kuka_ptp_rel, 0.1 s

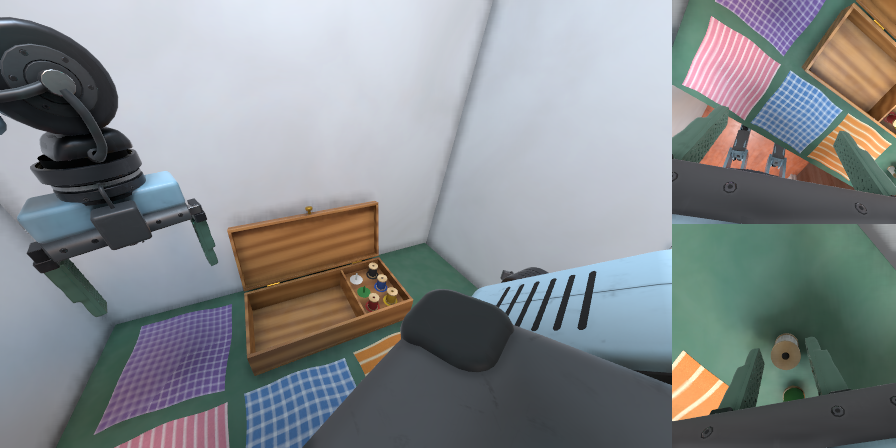R joints -36 28 57 123 50 -88 32, 124 -599 51, 12 -16 -98, -81 -59 0, 44. L joints 137 6 -94 82 -60 93 -105, 431 -29 405, 0 0 -100, 0 -100 0, 110. Torso joints 475. Base. Head -42 33. Camera 132 -60 616, 62 -56 -55, -67 -74 0

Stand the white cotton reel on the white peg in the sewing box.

R: PTP_REL {A1 0.28, A2 -0.27, A3 -0.90, A4 -0.58, A5 -0.70, A6 0.79, A7 -0.16}
